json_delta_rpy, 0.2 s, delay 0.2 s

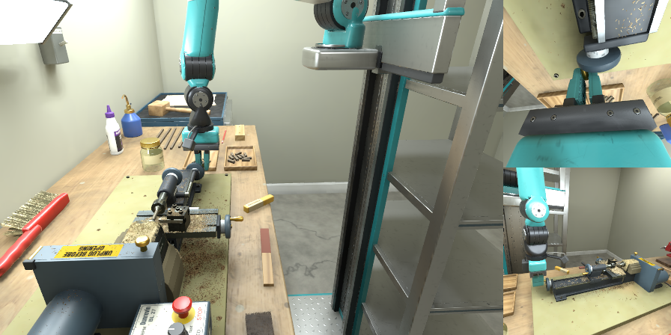R 606 -5 43, 1 0 -100, 100 0 1, 9. Camera 502 785 385, -4 -91 -41, -100 4 0

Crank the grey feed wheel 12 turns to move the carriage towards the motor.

{"arm": {"position": {"x": 17.6, "y": 0.2, "z": -2.7}, "grip": 0.08}}
